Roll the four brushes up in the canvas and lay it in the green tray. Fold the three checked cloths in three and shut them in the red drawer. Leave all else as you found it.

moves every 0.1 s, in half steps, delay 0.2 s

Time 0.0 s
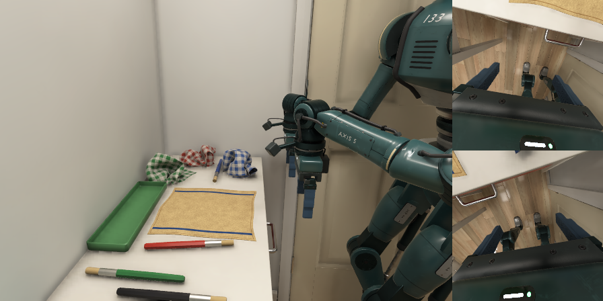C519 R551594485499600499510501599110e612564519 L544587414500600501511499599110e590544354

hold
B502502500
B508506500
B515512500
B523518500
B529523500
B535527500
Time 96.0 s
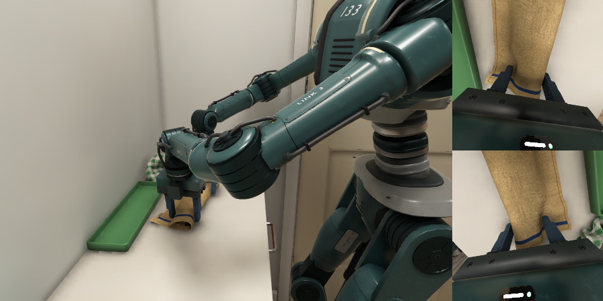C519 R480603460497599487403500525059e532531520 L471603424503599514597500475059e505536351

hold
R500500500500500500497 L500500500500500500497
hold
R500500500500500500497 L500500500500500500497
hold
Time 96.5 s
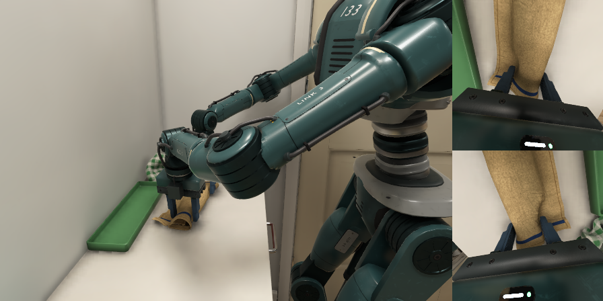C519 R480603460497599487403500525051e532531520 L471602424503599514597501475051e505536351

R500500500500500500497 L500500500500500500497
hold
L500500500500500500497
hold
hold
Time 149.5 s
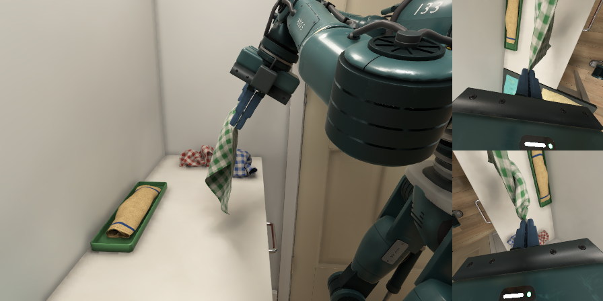C519 R510532447451587497413452510002e562470517 L503532389453587514587548490002e531508309

R558506477498498482500 L558506479498500482500e508486483
R563508476498498480500 L562508480498500480500e510472475
R561514476498500480500 L560514480498500480500e512482475
R558522477498500480500 L558522479498500480500
R554532481498500480500 L554532481498500480500
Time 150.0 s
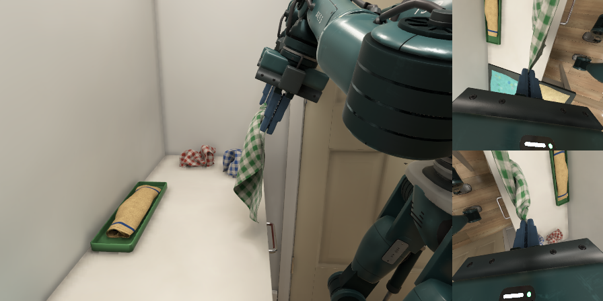C519 R525534441465594495407466510002e560468516 L518534384467594512593534490002e533505305

R548540482498500482500 L550538485498500482500
R538548486497500486500e483516490 L539544488497500486500
R527552491499500490500e483518490 L527550491499500490500
R516558496e481528492 L517558494
R508560497e480532494 L508560497
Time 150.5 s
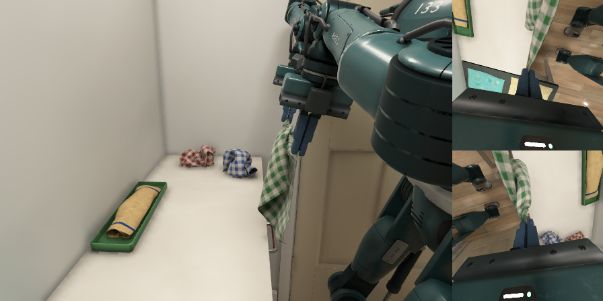C519 R538544436480598494402481511002e556470512 L531544379482598511598519490002e537508301

R504558498e482530494 L506558499
R502554500e485530493 L504552498
R502540500e490524497 L502540500
R502526500e494516499 L500526500
R500514502e498508502 L500514500
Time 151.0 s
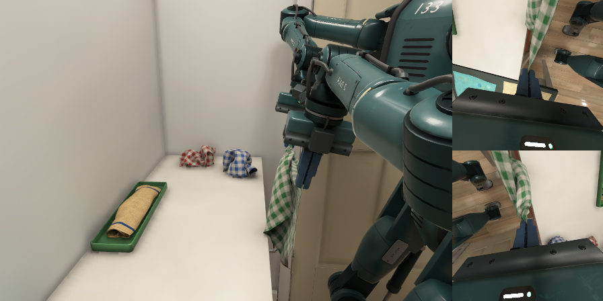C519 R540560436482598494402482511002e551479510 L533559379483598511598518490002e542516298

R500504500e498502498
R500500500
hold
hold
hold
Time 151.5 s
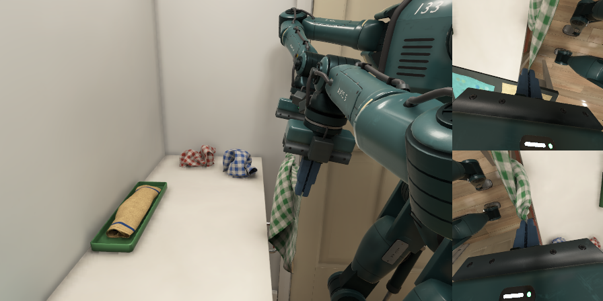C519 R540562436482598494402482511002e550481509 L533562379483598511598518490002e543517298

hold
L498498500
hold
hold
hold
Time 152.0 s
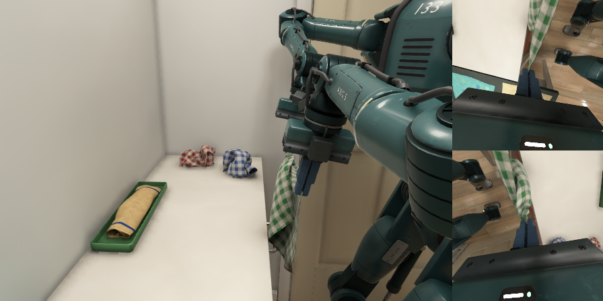C519 R540562436482598494402482511002e550481509 L533562379483598511598518490002e543517298

hold
hold
hold
hold
hold
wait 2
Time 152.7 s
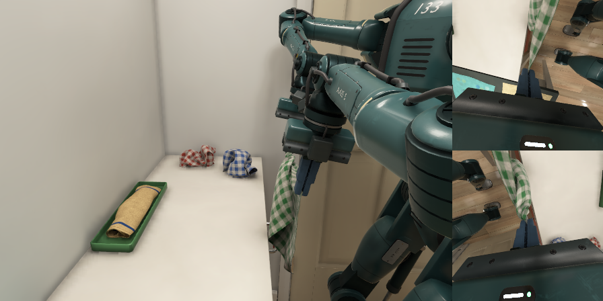C519 R540562436482598494402482511002e550481509 L533562379483598511598518490002e543517298

R492502501 L492500501
R484502502500500502500 L480502502500500504500
R472504503501500506500 L470504503499500506500
R461504504501500508500 L461504504501500506500
R455504506501500508500 L455504506501500508500
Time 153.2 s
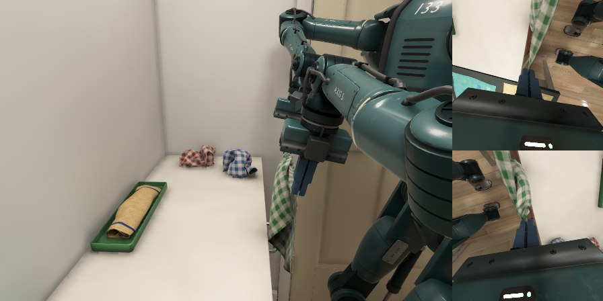C519 R538562436481598494402482511002e550481509 L531562379482598511598519490002e542517298

R451504507501500508500 L451506505501500508500
R449506507501500508500 L451506505501500508500
R449506507501498508500 L449506503501500510500
R449504505501498510500e496498496 L449506503499502510500
R451504505501500510500e495498493 L451506505499502510500
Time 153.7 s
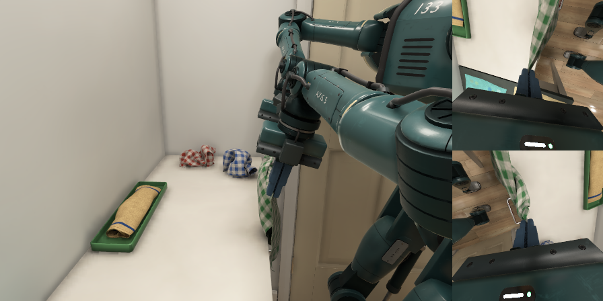C519 R525564438473596495404474511002e549482509 L519564380476596512596526490002e541517299

R449504507501500510500e496502496 L451504505501500510500
R449504507501500510500 L451504505501500510500
R451502505501500510500 L449504505501500510500
R449504505501500510500 L447504505501500510500
R449506505501500510500 L449506505501500510500
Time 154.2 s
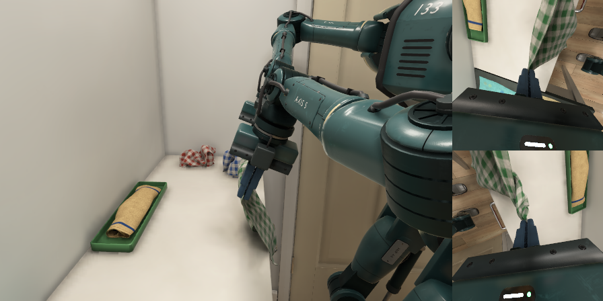C519 R511565439465594495407466510002e548483508 L505565382467594512593534489002e540518301

R451504505501500512500 L449506505501500512500
R453502506501500510500 L453506506501500510500
R459502506501500508500 L459504504501500508500
R470502503501500508500 L470502503501500508500e495494506
R480502502 L480500502501500506500
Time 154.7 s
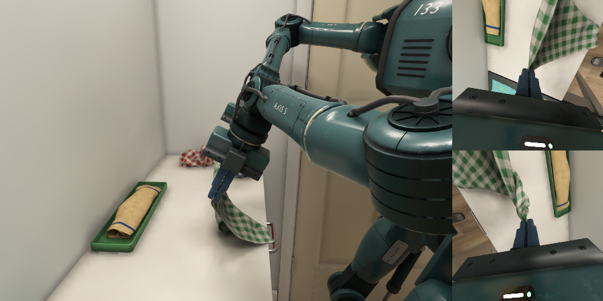C519 R498567441456590496410457510002e546486506 L491567383458590513590543490002e538519304

R490502503 L490500501
R496500502
hold
hold
hold
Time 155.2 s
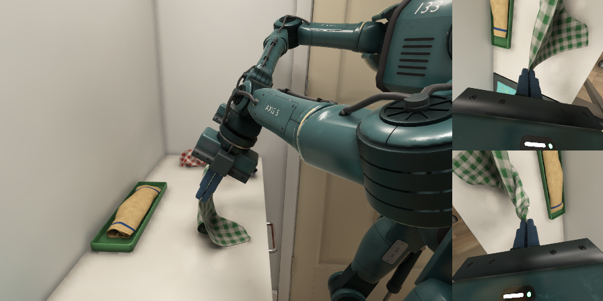C519 R493567441453588496412454510002e546486505 L486567384455588514588547490002e537518305

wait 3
R502498500500500502500 L500488500500500502500
R504494498 L502474502
R506488497502500504500 L506460503500500504500
R507482495501500506500 L510448503501500506500
R509480493501500508500 L510438503501500508500
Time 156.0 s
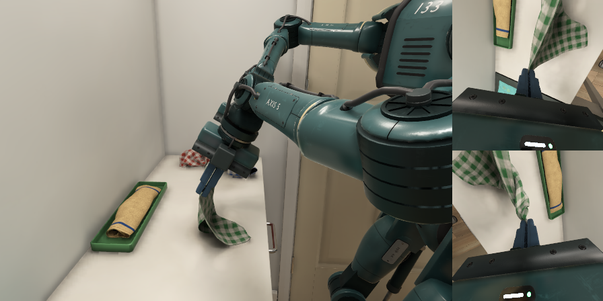C519 R493566441452588496413453510002e546486505 L486563384454588514587548490002e537518305

R511480493501500508500e502486500 L512434505501500508500
R511480493501500508500 L512432505501500508500
R511478493501500508500 L512434505499500508500
R511476493501500508500 L512432505499500508500
R511474493501500510500 L512432505501500508500
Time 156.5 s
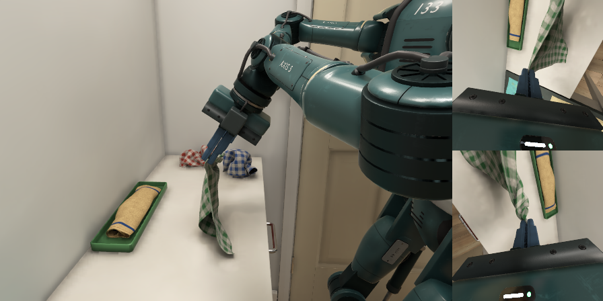C519 R495561439446584497416447509002e546483505 L489548385448584515584554491002e536512304

R513470493501500512500 L512430505501500510500
R513466493501500512500 L514432505501500512500
R511464491503500512500 L514432505503500514500
R511464491503500512500 L512434505503500514500e494466503
R511464491501500512500 L512438505501500512500
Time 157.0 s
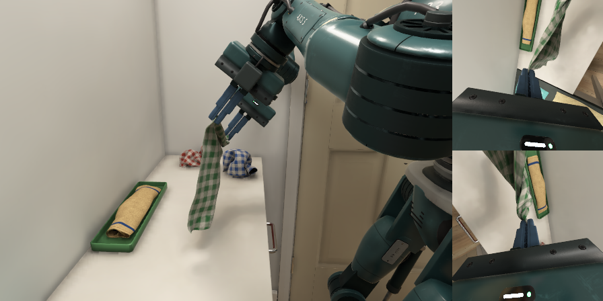C519 R499553437438578498422438509002e547481506 L493529386440579515579561491002e533505305

R511468493501500512500 L512444505501500512500
R509476495501500508500 L510456505501500510500
R506484497501500506500 L506470503
R502492498 L502486500500500502500
hold
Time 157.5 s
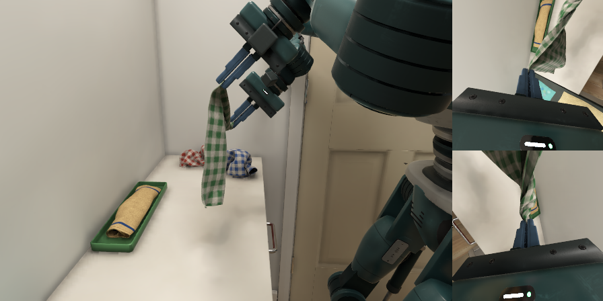C519 R502544435430571499429430508002e548478505 L496512388431571516571570492002e531497307

hold
L500500500
hold
hold
hold
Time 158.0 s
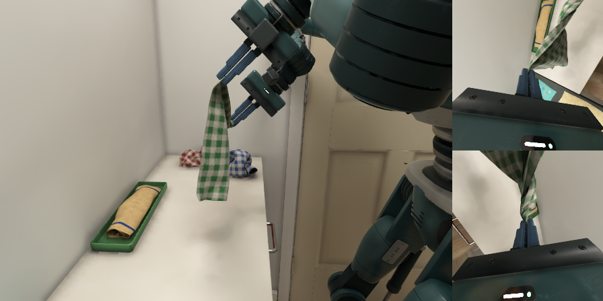C519 R502543435429570499430429508002e547477505 L496511388431571516570570492002e531497307

hold
hold
hold
hold
hold
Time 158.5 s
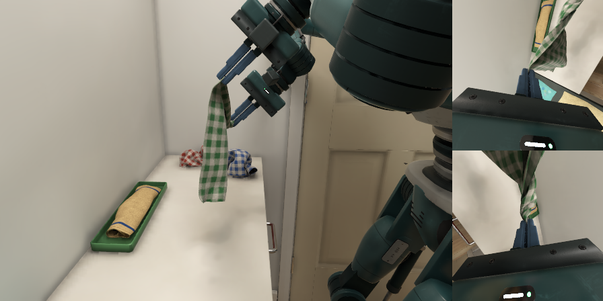C519 R502543435429570499430429508002e547477505 L496511388431571516570570492002e531496307

hold
hold
hold
hold
hold
hold
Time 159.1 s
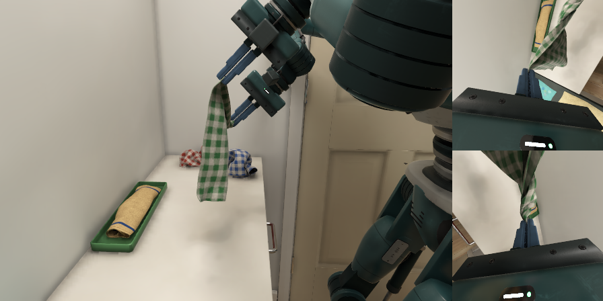C519 R502543435429571499430429508002e547477505 L496511388431571516570570492002e531497307

R500500500500500500534
hold
hold
hold
hold
hold
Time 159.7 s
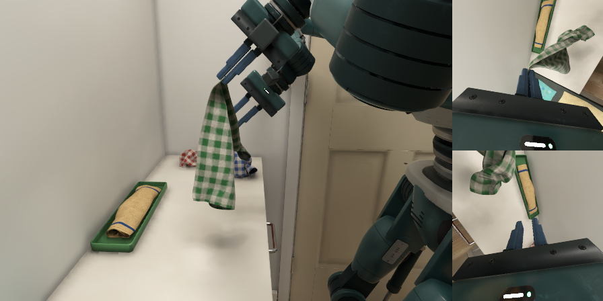C519 R502543435429571499430429508024e547477505 L496511388431571516570570492002e531496307

hold
hold
hold
hold
hold
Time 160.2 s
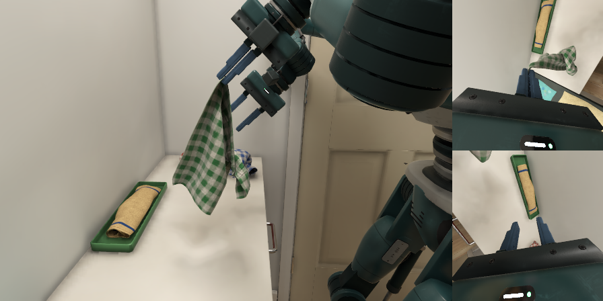C519 R502543435429571499430429508036e547477505 L496511388431571516570570492002e531496307

hold
hold
hold
hold
hold
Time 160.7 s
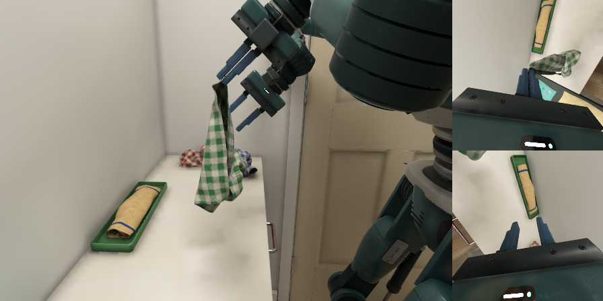C519 R502543435429571499430429508036e547477505 L496511388431571516570570492002e531496307

hold
hold
hold
hold
hold
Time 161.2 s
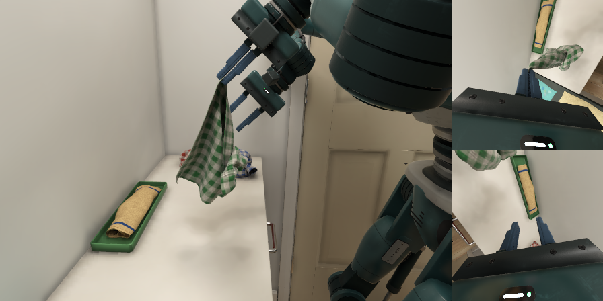C519 R502543435429571499430429508036e547477505 L496511388431571516570570492002e531496307

hold
hold
hold
hold
hold
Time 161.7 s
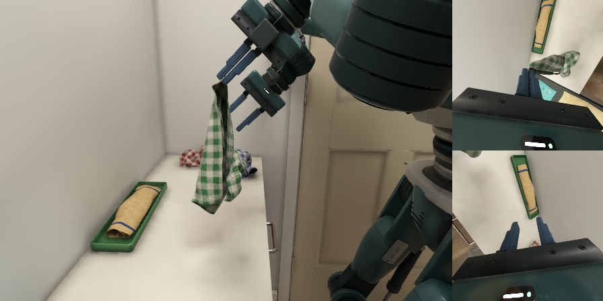C519 R502543435429571499430429508036e547477505 L496511388431571516570570492002e531496307

hold
hold
hold
hold
hold
